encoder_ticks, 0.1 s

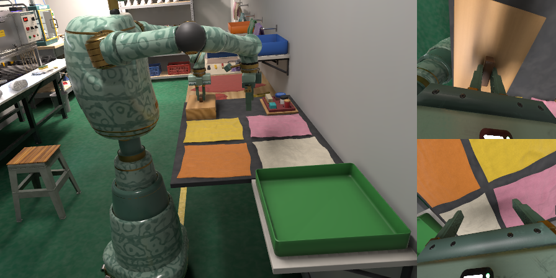R joints 102 25 -112 79 -104 88 -144, 532 -149 170, 0 0 -100, 20 98 0, 110. L joints 80 61 -102 127 96 -89 3, 334 251 75, 0 0 -100, 100 -4 0, 18. Torso joints 435. Base. Camera 379 -1360 583, -1 91 -42, 100 -2 -7
3211,2329,775,2943,867,3052,414,110,2954,2738,883,3488,3141,1032,2087,18,435,0,0,2048

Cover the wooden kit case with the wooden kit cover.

3211,2329,775,2943,867,3052,414,110,2960,2740,885,3492,3149,1027,2089,0,435,0,0,2048
